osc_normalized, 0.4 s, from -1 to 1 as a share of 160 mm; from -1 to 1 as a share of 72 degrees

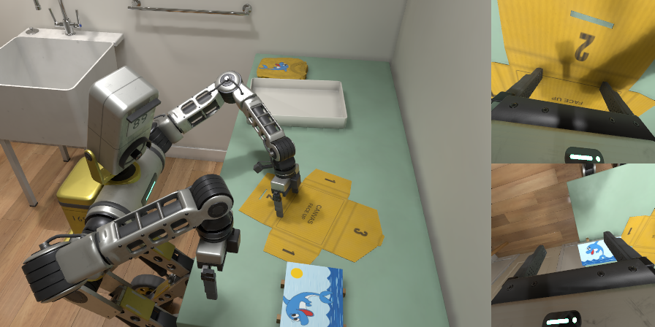R 370 -282 1070, 0 0 -100, 0 100 0, 110. L 490 167 815, 13 -5 -99, 34 94 0, 110. Base. Camera 506 -746 1777, -12 74 -66, 99 16 -1

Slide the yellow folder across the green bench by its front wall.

[0.000, 0.000, 0.000, 0.000, 0.000, 0.000, -1.00, -0.436, -0.115, -0.002, 0.004, 0.009, 0.055, -1.00, 0.000, 0.000, 0.000]
